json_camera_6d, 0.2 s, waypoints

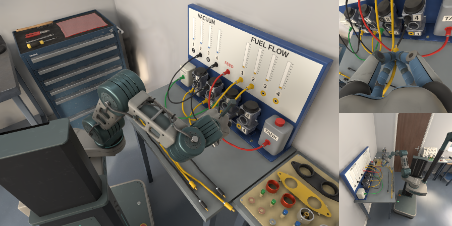R 181 37 835, 33 -5 94, 10 99 1, 5, tips 0 -9 159, 10 0 160, 0 16 157, -16 0 157. Base. Camera 800, -7 -72 -70
{"arm": {"position": [0.181, 0.037, 0.835], "rotation": [0.939, -0.094, -0.330, 0.104, 0.994, 0.013], "gripper": 0.005, "thumb": [0.000, -0.009, 0.159], "index": [0.010, 0.000, 0.160], "middle": [0.000, 0.016, 0.157], "ring": [-0.016, 0.000, 0.157]}, "base": [0.000, 0.000, 0.000]}

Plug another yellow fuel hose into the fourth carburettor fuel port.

{"arm": {"position": [0.226, 0.064, 0.838], "rotation": [0.910, 0.059, -0.411, -0.020, 0.995, 0.099], "gripper": 0.000, "thumb": [0.000, 0.001, 0.155], "index": [-0.003, 0.000, 0.153], "middle": [0.000, 0.009, 0.154], "ring": [-0.009, 0.000, 0.154]}, "base": [0.000, 0.000, -0.001]}
